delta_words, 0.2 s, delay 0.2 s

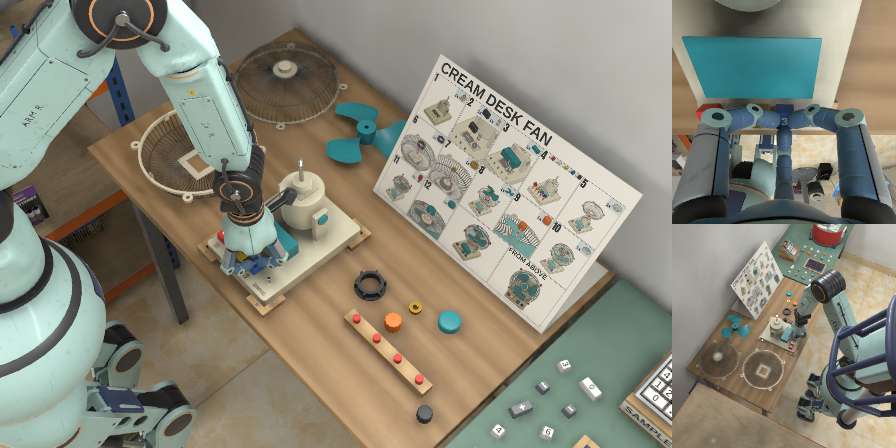R -142 1123 716, 1 100 0, 21 0 -98, 10, tips 0 -14 132, 11 6 132, -11 7 132. Base. Camera 1168, 0 81 58, 100 0 0

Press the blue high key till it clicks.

R down 9 tipaway 0 open 3t500499502i502501501m499501501 B500500500
